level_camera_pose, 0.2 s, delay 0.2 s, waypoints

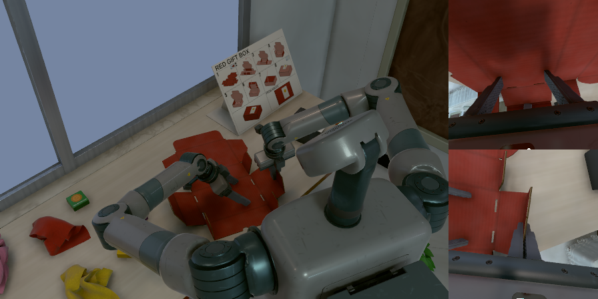R 179 1178 1129, 10 96 27, 91 -20 36, 3. L 55 1214 1082, 59 77 24, -37 0 93, 95. Base. Camera 1233, 0 68 73, 100 0 0
R545795532510596527591480536003 L514803521559577524463500593095 B500500500

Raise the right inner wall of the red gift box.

R546799533510596527591480537043 L514807520559578523463500593096 B500500501
